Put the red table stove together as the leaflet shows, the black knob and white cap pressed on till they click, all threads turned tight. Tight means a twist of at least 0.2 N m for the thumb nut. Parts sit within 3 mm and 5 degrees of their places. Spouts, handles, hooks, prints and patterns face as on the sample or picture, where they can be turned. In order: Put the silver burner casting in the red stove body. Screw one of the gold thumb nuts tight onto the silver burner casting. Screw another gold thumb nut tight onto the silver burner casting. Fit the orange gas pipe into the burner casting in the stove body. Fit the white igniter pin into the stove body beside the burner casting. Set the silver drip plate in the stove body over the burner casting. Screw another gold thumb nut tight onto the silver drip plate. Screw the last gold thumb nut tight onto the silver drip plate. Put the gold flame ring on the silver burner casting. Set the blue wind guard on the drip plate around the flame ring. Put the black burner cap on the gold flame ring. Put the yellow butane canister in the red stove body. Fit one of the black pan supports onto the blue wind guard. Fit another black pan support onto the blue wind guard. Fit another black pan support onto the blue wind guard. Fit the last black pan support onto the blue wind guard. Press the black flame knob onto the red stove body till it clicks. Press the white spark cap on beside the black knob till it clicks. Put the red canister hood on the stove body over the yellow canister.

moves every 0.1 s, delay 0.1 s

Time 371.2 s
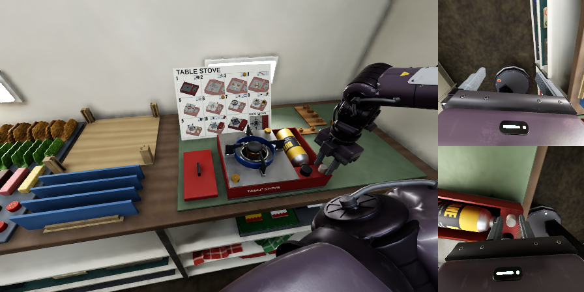C543 R584614342501600501540500408034e606516276 L365598223500600500516500599110e405507163 E464543

R498474498500499500500
R492472499500497500500
R478477501500492501500
R464485503499487501500
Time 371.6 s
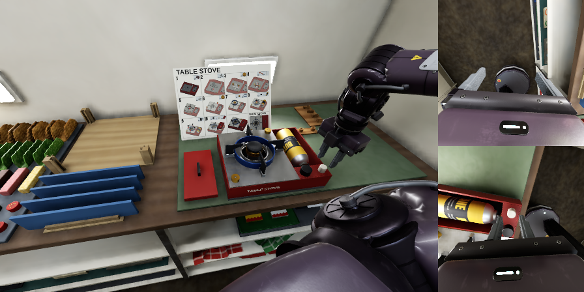C543 R583604342501600501542500409034e604513273 L365598223500600500516500599110e405507163 E464543

R454492504499484500500
R449496504500482500497e488492525
R447497503500481500500e484489527
R446496502500481501500e484495532
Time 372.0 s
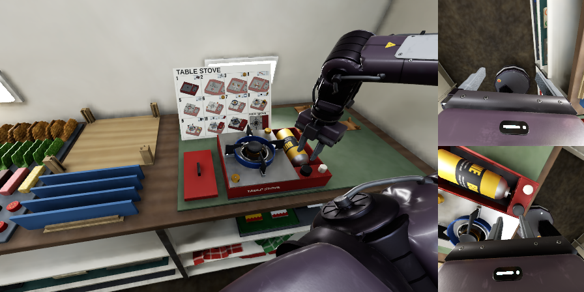C543 R564599344501600500562500421034e601511282 L365598223500600499516501599110e405507163 E464543

R447497503500481501500e484499534
R448497504500481501500e478496533
R447497505500481501500e471492531
R447498505500481501500e466488529
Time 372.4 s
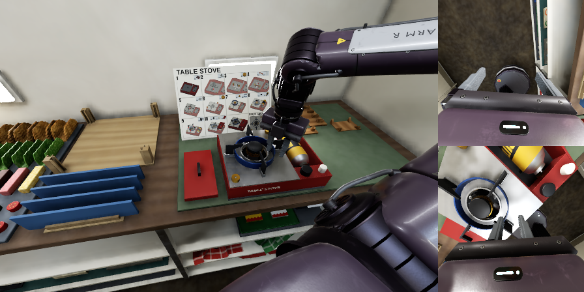C543 R540598346501600500582499443031e593509296 L365599223500600500516500599110e405507163 E464543

R447501504500481501500
R447505504500481501500e461493528
R447509504500481501500e463504532
R448511505501481501500e463512534
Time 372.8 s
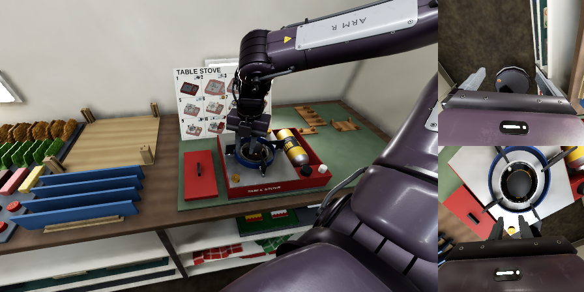C543 R517599348501600499595499469031e577504308 L365599223500600500516500599110e406508163 E464543

R450514505501481501500e462516533
R451516505500481501500e460518530
R454518504500482501500e461521527
R459519504501484501500e464518520
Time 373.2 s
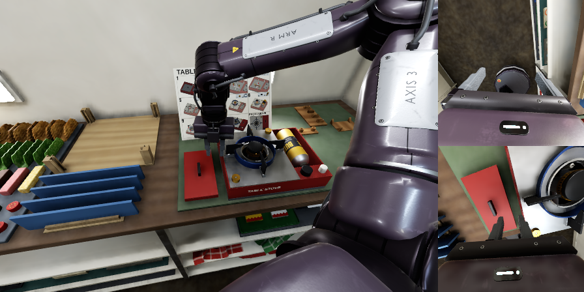C543 R496604349501600499600499494031e560511322 L365599223500600500516500599110e406508163 E464543

R475519502501490501500e474513512
R489518501501496501500
R498511501
hold
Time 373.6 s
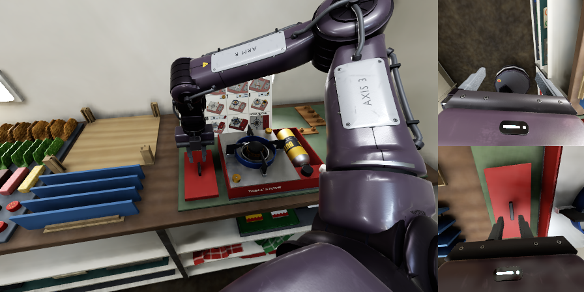C543 R482613350500600499599500514031e549517328 L365599223500600500516500599110e406507162 E464543

R502499500500500500500
hold
R501501500
R502507500
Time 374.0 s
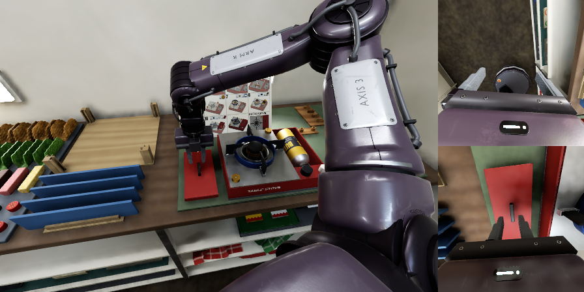C543 R481615351500600500599500514031e548517329 L365598223500600500516500599110e406507163 E464543

R504514500500499500500
R504519500
R503521500
R502519499
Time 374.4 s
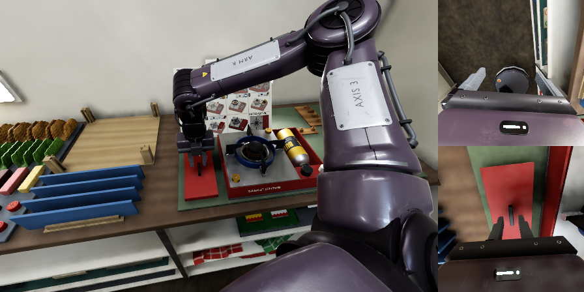C543 R482620351500600500599500515031e547519330 L365598223500600500516500599110e406507163 E464543

R501513499
R501506499
hold
hold
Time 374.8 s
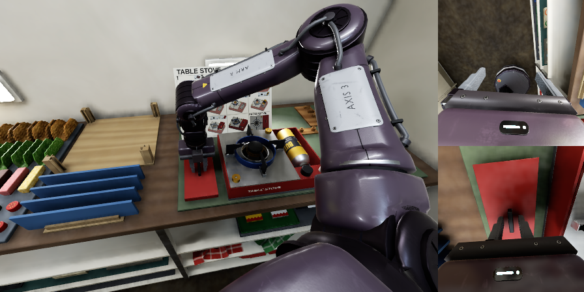C543 R482626351500600500599500515031e546521331 L365598223500600500516500599110e406507163 E464543

hold
R501500500500500500469
hold
hold
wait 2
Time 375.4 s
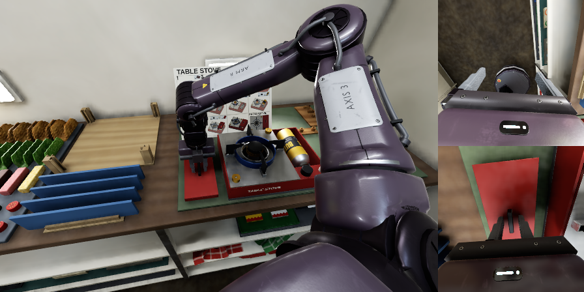C543 R482627351500600500599500515029e546522331 L365598223500600500516500599110e406507163 E464543

hold
hold
hold
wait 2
R501489500
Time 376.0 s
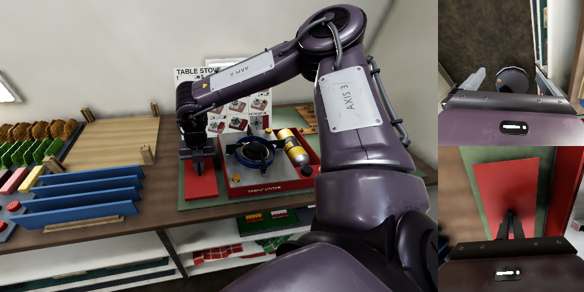C543 R482627351500600500599500515009e546522331 L365598223500600500516500599110e406507163 E464543

R501477500
R501465499
R502457499e507485491
R504454500
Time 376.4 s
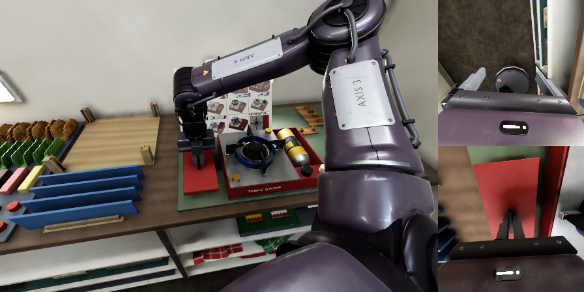C543 R482615350500600500599500515009e548517329 L365598223500600500516500599110e406507162 E464543

R509456502
R517458504
R526459506
R536463508
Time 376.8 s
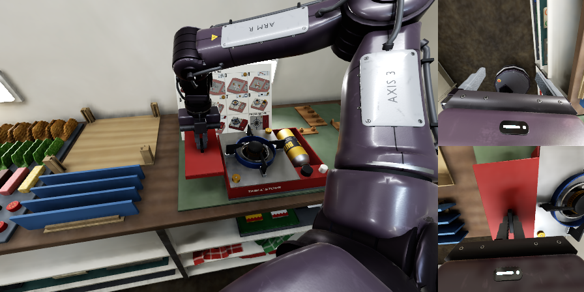C543 R486599352500600500599500515009e554510324 L365599223500600500516500599110e406507163 E464543

R544468510e527488481
R549474511e525484475
R551479512e522484473
R552483512e521488476
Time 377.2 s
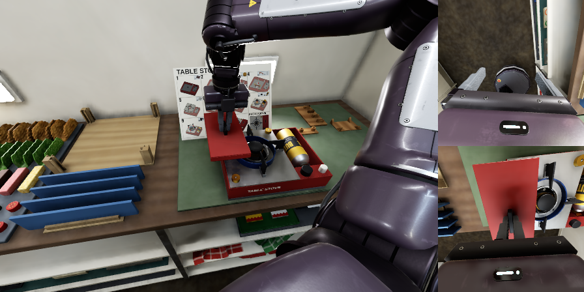C543 R506583357499600500599501515009e567505314 L365598223500600500516500599110e406507163 E464543

R553487513e518490477
R554491513e515492479
R555494514e514497484
R555496513
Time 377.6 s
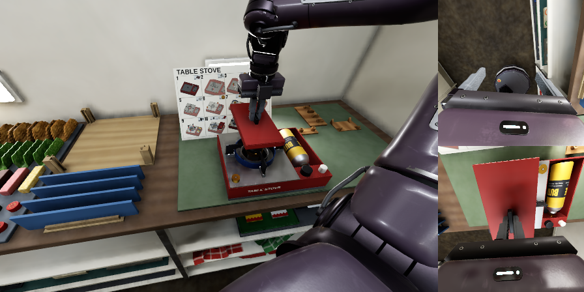C543 R527579362499600500599501515009e576501304 L365599223500600500516500599110e406508163 E464543

R555498513e508498488
R556498513e502494487
R555499513e501496492
R551507512
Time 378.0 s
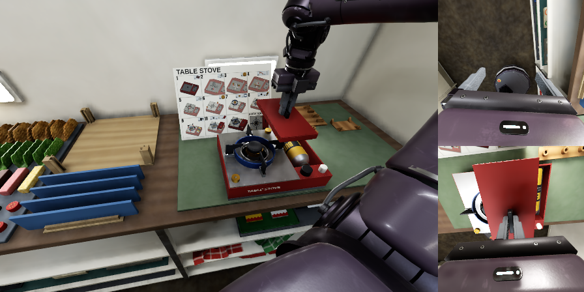C543 R554577368499600499599501515009e581500298 L365598223500600500516500599110e405507163 E464543

R545517511
R533529508
R520537505
R509542501
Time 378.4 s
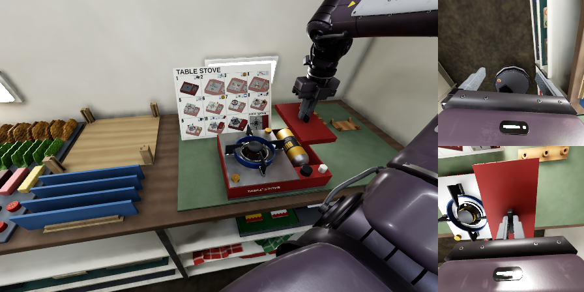C543 R571587373500600499599500515009e584503299 L365598223500600500516500599110e405507163 E464543

R502541499
R500534499
R499525499
R500513498
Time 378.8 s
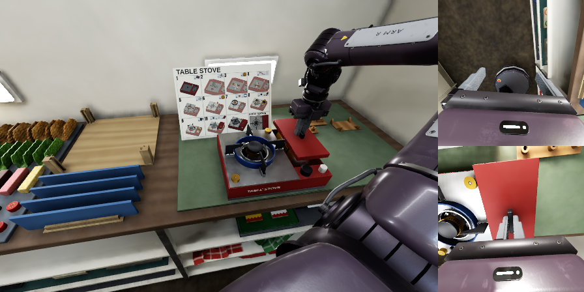C543 R572604373500600499599500515009e590511303 L365598223500600500516500599110e405507163 E464543

hold
hold
hold
hold
hold
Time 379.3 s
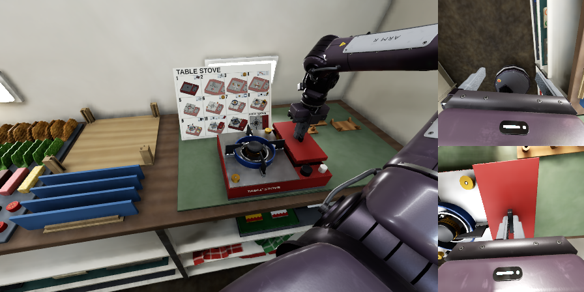C543 R572607373500600500599500515009e591513303 L365598223500600500516500599110e405507163 E464543

R499500499
R499501498
R499503497
R499504498
R499504498
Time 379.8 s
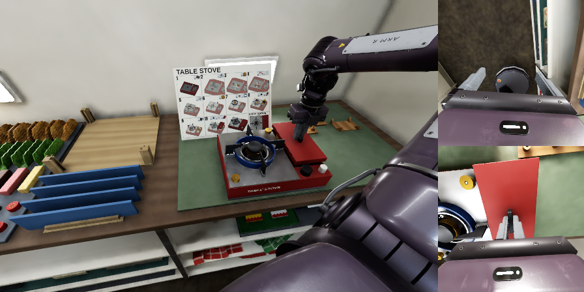C543 R572608373500600500599500515009e591513304 L365598223500600500516500599110e405507163 E464543

R500504499
R500504499
R500504499
R500503498
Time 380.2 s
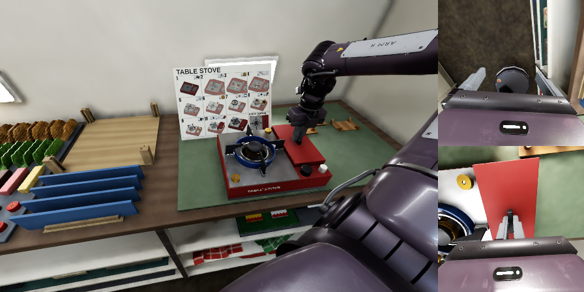C543 R571610373500600500599500515009e591514304 L365598223500600500516500599110e405507163 E464543

hold
hold
R500500499
hold
R500500499500500500517
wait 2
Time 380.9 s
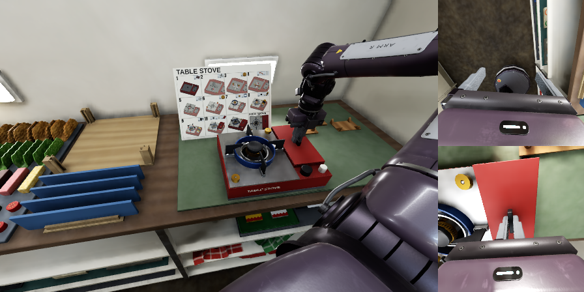C543 R571611373500600500599500515009e591515305 L365598223500600500516500599110e405507163 E464543

hold
hold
hold
R501494499
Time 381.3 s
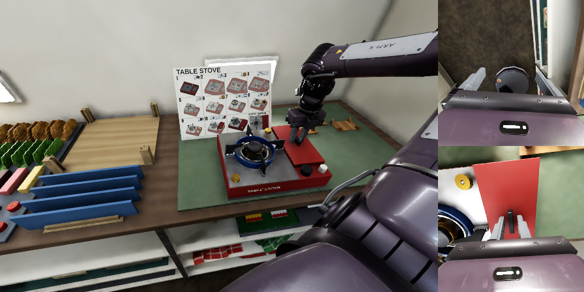C543 R571611373500600500599500515026e591515305 L365598223500600500516500599110e405507163 E464543

R501485499
R500475498
R500469495
R502468485500499500534
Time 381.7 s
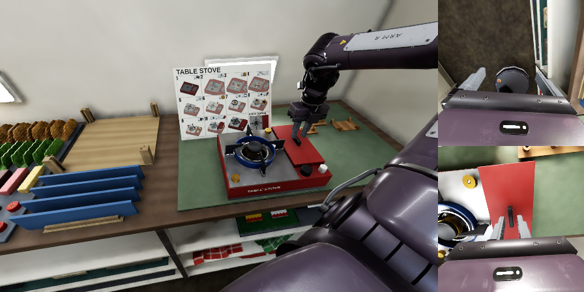C543 R571604372500600500599500515026e590512303 L365598223500600499516500599110e405507163 E464543

R505469472
R507470461
R507471455
R506476458
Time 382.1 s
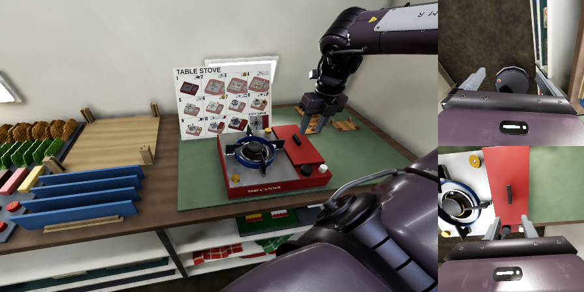C543 R573590360500600500599500515052e593506290 L365598223500600500516500599110e405507163 E464543

R505483468
R503490482
R502496493
hold
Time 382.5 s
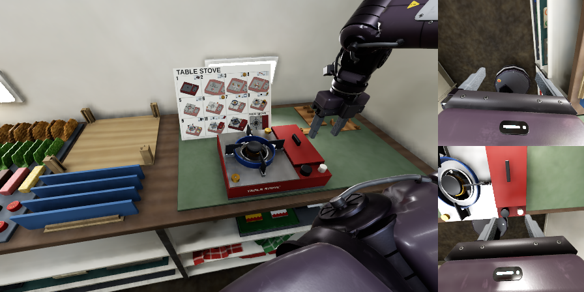C543 R575584349500600500599500516060e595503277 L365598223500600500516500599110e405507164 E464543

R501500499
hold
hold
hold
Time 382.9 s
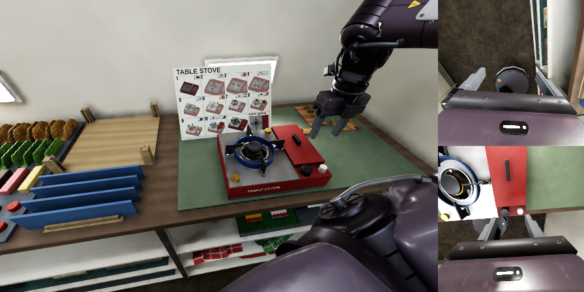C543 R575584348500600500599500515060e595503276 L365598223500600500516500599110e405507163 E464543

hold
hold
hold
hold
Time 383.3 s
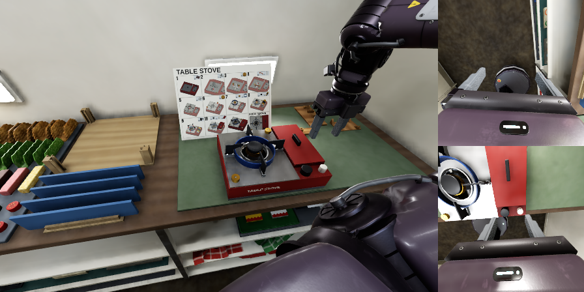C543 R575584348500600500599500516060e595503276 L365598223500600500516500599110e405507163 E464543

hold
hold
hold
hold
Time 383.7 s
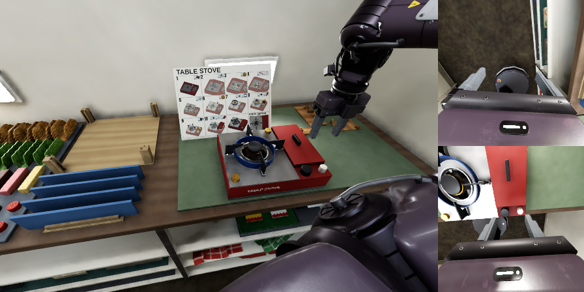C543 R575584348500600500599500516060e595503276 L365598223500600500516500599110e405507163 E464543

done
